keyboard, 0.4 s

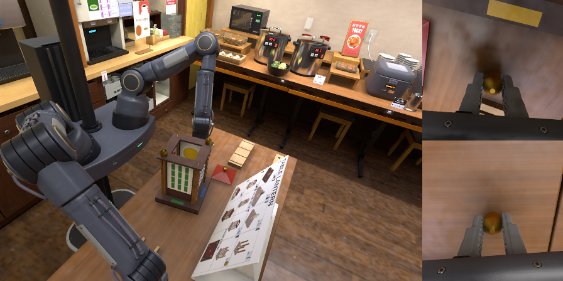R -80 745 206, 0 100 0, -39 0 -92, 23. L 19 747 785, 0 100 0, -99 0 14, 23. Base. Camera 772, 7 61 79, 99 -11 0

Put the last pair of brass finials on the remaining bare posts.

R> d13 r47 w48 q14 x5 L> a10 r46 w23 q14 x5
